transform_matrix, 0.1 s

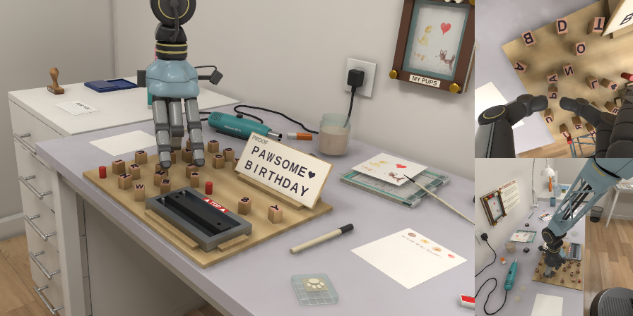R 625 19 49, -2 -2 -100, -46 -89 2, 18, tips 0 -22 158, 30 125 157, 0 20 160, -30 123 158. Base. Camera 75 -712 399, 66 65 -38, 72 -70 5
matrix: 0.888 -0.459 -0.020 0.625 -0.459 -0.888 -0.018 0.019 -0.010 0.025 -1.000 0.049; gripper: 0.018; thumb: 0.000 -0.022 0.158; index: 0.030 0.125 0.157; middle: 0.000 0.020 0.160; ring: -0.030 0.123 0.158
base: 0.000 0.000 0.000

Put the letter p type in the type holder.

matrix: 0.886 -0.465 -0.009 0.626 -0.465 -0.885 -0.015 0.019 0.000 0.017 -1.000 0.044; thumb: 0.000 -0.021 0.158; ring: -0.030 0.126 0.156
